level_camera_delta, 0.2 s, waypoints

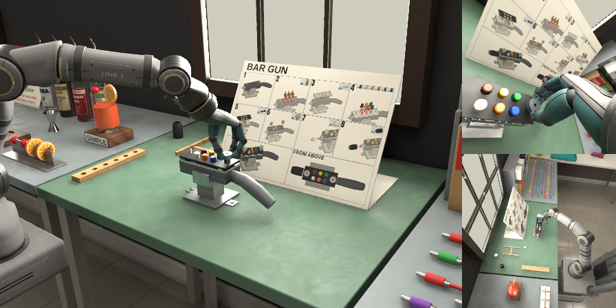R -27 381 956, 0 100 1, 92 0 40, 14, tips 6 26 103, 21 52 105, 5 53 105. Base. Camera 1284, -2 37 93, 100 5 0

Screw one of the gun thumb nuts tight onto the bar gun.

R499499501499512500486t514522492i497491497m499489495 B500500500
